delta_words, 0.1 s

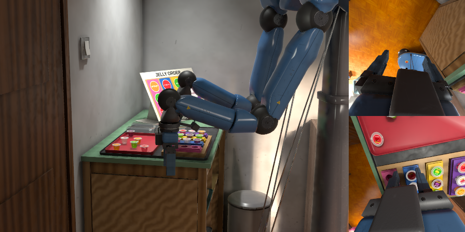R -2 441 1900, -24 97 5, 18 0 98, 45. L -14 465 1494, 0 100 0, -10 0 99, 94. Base. Camera 524, 0 19 98, 100 -1 0

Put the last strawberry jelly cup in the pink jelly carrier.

R left 40 up 5 near 18 tipaway 0 L left 1 down 1 B500500500
